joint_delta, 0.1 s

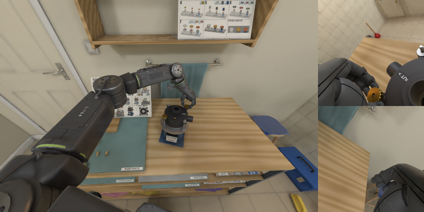R joints 27 106 -4 120 97 -70 29, 419 -385 382, 0 0 -100, 100 0 0, 81, tips 13 -10 103, 18 89 104, 3 90 105, -11 90 102, -24 88 86. L joints 92 18 -92 59 122 -69 -58, 594 15 224, -1 2 -100, 6 100 2, 16, tips 14 -26 104, 20 -55 105, 5 -53 104, -9 -35 47, -18 -35 43. Torso joints 718. Base. Head 18 42. Camera 134 24 615, 71 23 -67, 31 -95 0

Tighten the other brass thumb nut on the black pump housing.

R503501499502501499501500 L488465522425530422372485t500476490i498516495m500510496r500500500l500500500 B500500500
